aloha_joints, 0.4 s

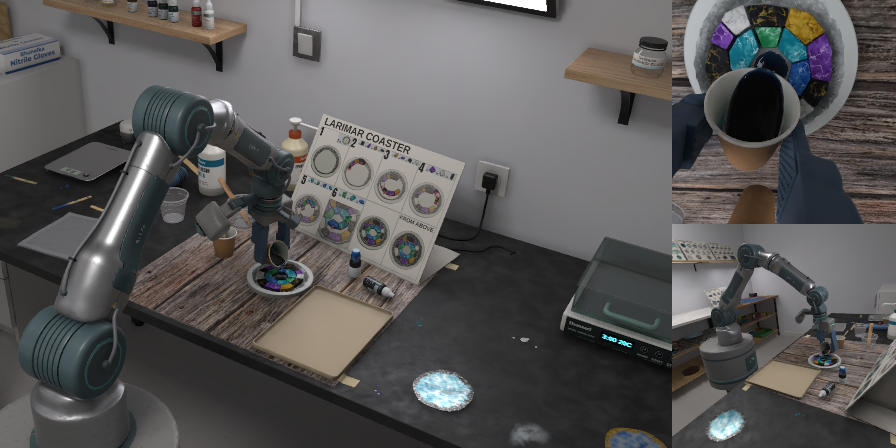R joints 14 37 91 9 49 -77, 632 -116 59, 8 10 -99, -85 53 -1, 52. Torso joints 45. Base. Camera -878 -606 1034, 85 18 -49, 24 -97 5
[0.237, 0.650, 1.584, 0.154, 0.858, -1.345, 0.58, 0.045, 0.000, 0.000, 0.000]

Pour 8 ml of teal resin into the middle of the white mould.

[0.237, 0.650, 1.584, 0.153, 0.858, -1.344, 0.57, 0.045, 0.000, 0.000, 0.000]
